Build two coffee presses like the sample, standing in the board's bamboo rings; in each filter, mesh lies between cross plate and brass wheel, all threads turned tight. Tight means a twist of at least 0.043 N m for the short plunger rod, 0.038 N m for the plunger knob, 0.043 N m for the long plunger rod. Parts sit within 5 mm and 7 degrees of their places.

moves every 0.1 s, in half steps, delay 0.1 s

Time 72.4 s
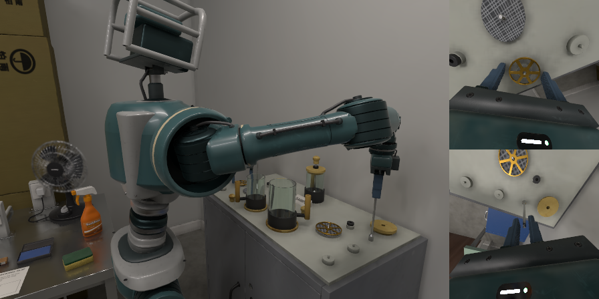C513 R606586431500600501546499589018e560522371 L515618552501600500403501523075e445534550

R500512500 L500500500
R500504500
hold
L500500500500500500460
L500500500500500500460
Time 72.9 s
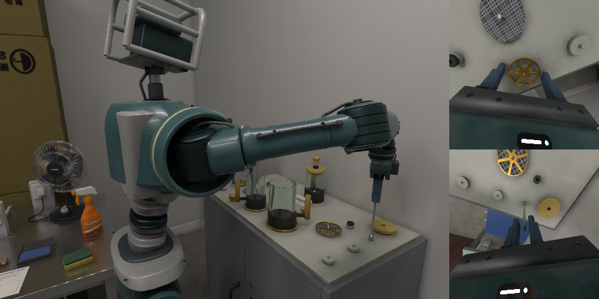C513 R606587431500600501546499589018e560522371 L515618552501600500403501523074e445534550

L500500500500500500460
L500500500500500500460
L500500500500500500490
L500500500500500500490
R500500500498502501482 L500500500500500500490
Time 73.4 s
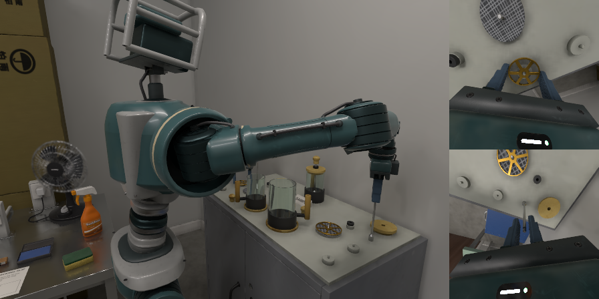C513 R606587431500600501546499589018e560522371 L515618552501600500403501523062e445534550

hold
R500500500500500500500
R500500500
hold
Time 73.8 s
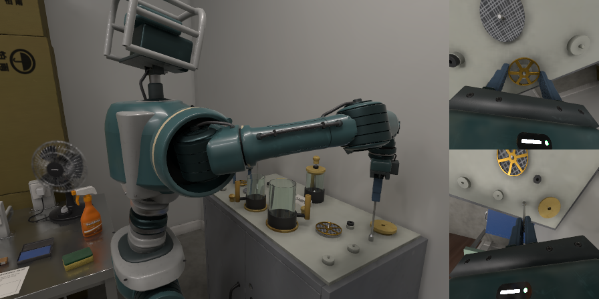C513 R606587431500600501547499589005e560522371 L515618552501600500403501523062e445534550

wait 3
R498472501 L502474499
R495444503 L502448496
R481434508 L505436485
R469442515500494500500e492464498 L509440470
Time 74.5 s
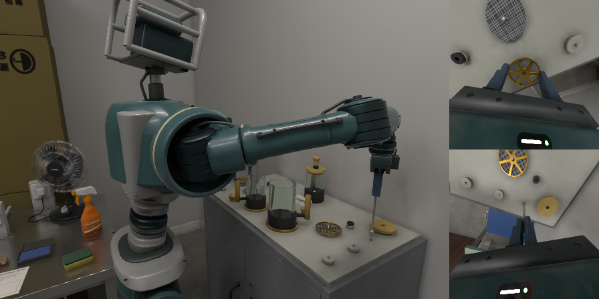C513 R605580432500600501547499588005e560518371 L515610552501600500403501523062e444531551

R466460517500466500500 L518454450
R464476519500436500500 L523470437
R458488520500420500500 L524488434e531488492
R452490525500416500500 L522502435e532488491
